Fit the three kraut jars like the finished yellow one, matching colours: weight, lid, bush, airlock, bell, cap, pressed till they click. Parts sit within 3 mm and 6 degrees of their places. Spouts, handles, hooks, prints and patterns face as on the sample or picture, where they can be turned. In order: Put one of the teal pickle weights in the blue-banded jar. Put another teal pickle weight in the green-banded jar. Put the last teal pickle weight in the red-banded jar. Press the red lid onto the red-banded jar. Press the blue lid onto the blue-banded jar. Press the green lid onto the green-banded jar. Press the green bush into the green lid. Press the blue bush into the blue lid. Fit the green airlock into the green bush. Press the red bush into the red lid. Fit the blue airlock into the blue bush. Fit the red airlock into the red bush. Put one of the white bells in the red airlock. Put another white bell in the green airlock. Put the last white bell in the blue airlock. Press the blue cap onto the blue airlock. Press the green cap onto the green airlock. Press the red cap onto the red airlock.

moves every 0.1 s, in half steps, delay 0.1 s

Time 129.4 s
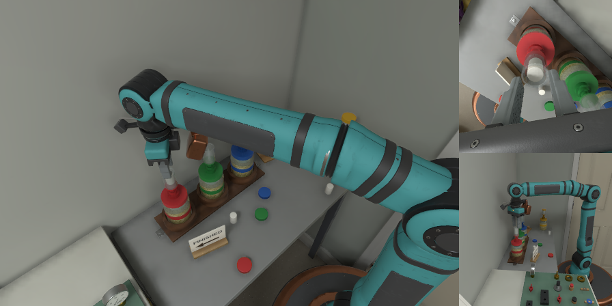C548 R458643366500600500494500600032

R576538496
R591558496
R600574496
R600580496
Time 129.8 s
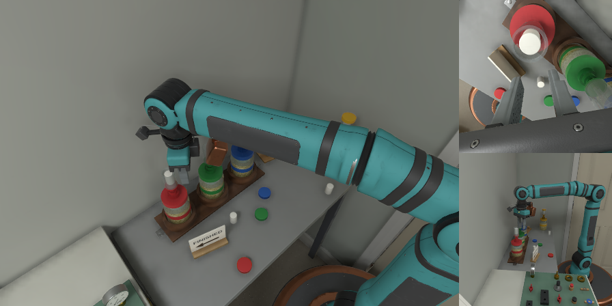C548 R473652365500600499494501600032

R596586494
R594590495502500501510
R588596495
R579600495
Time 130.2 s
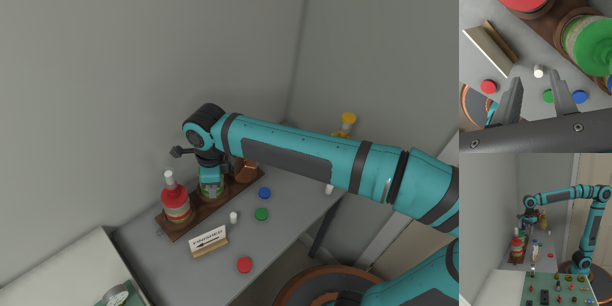C548 R489668365500600500494500600042

R563604495
R549604498
R531584498
R516560498
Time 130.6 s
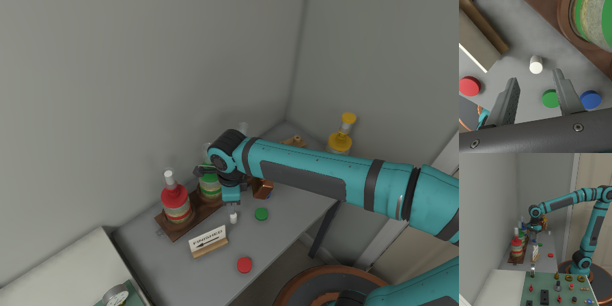C548 R499687364500600500494500600042

R505530498
hold
hold
hold
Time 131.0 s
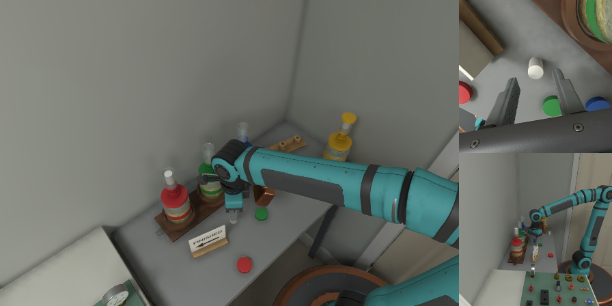C548 R499691364500600500494500600042

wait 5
R500512500
R500526500
R501536498
R503532499
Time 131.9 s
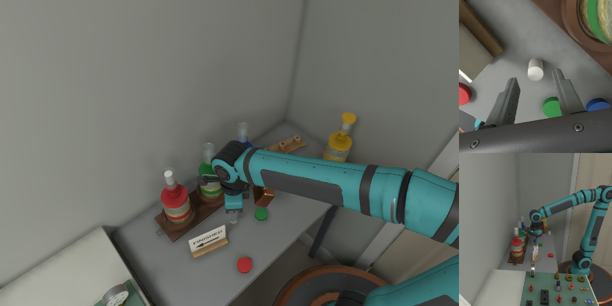C548 R499693364500600500494500600042

R503520499
hold
R501502498
hold
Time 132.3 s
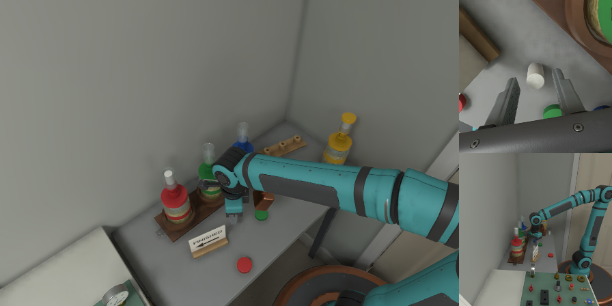C548 R499697364500600500494500600042

R501498498500500500497
hold
R501498498500500500497
hold
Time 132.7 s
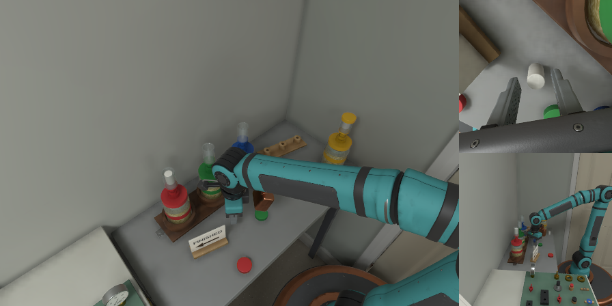C548 R499697364500600500494500600036

R502498501500500500497
R502498501
R502498501500500500497
R501498498
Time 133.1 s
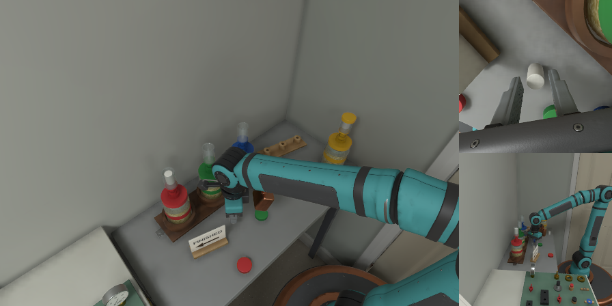C548 R499697364500600500494500600030

R501498498500500500497
hold
R503498499500500500497
hold
